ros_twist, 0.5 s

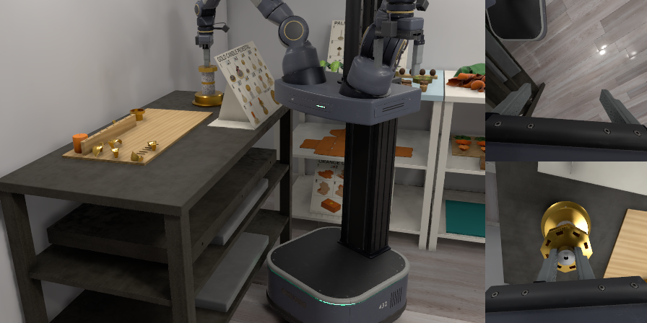R 146 -650 181, 1 0 -100, 67 74 0, 26. L 311 439 328, 0 0 -100, 9 100 0, 110. Base. Camera 1411 1241 581, -57 -74 -35, -79 61 -3

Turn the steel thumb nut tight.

right_twist: {linear: {x: 0.000, y: -0.001, z: -0.001}, angular: {x: 0.02, y: -0.02, z: -2.09}}
right_gripper: {position: 0.000}
left_twist: {linear: {x: 0.000, y: 0.000, z: 0.000}, angular: {x: 0.00, y: 0.00, z: 0.00}}
left_gripper: {position: 0.110}
cmd_vel: {linear: {x: 0.000, y: 0.000}, angular: {z: 0.000}}
